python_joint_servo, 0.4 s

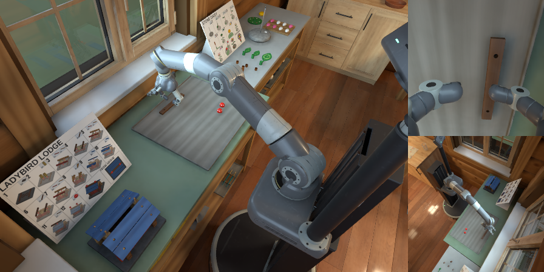R joints 16 64 2 46 -34 84 -34, 772 -223 82, -4 -11 -99, 100 -4 -3, 32, tips 0 -29 158, 30 125 157, 0 26 160, -30 125 157. Torso joints 730. Base. Camera 104 614 1025, 31 -58 -75, -85 -52 4
arm.servo_j([0.275, 1.109, 0.040, 0.807, -0.588, 1.471, -0.587])
arm.gripper.move(0.032)
arm.move_thumb(0.000, -0.029, 0.158)
arm.move_index(0.030, 0.125, 0.157)
arm.move_middle(0.000, 0.026, 0.160)
arm.move_ring(-0.030, 0.125, 0.157)
torso.move(0.730)
base.move(0.000, 0.000, 0.000)

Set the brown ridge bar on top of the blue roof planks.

arm.servo_j([0.301, 1.297, 0.021, 0.499, -0.610, 1.572, -0.682])
arm.move_middle(0.000, 0.027, 0.161)
arm.move_ring(-0.030, 0.124, 0.157)
